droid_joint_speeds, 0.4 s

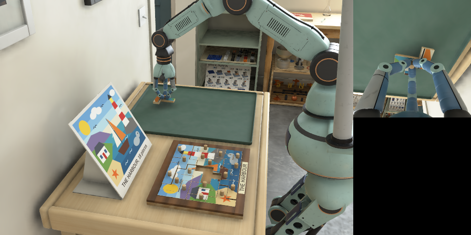R joints 3 47 73 0 54 9, 603 -29 53, 0 0 -100, 98 -19 0, 7, tips 0 -12 146, 9 5 146, -10 6 146. Torso joints 291. Base. Camera 8 1284 729, 33 -81 -48, -93 -38 -1

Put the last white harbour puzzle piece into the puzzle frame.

[-0.23, -0.35, 0.52, -0.05, -0.19, 0.73, 1.00, 0.000, 0.000, 0.000, 0.000, 0.000, 0.000, 0.000, 0.000, 0.000, 0.000, 0.000, 0.000, 0.000]
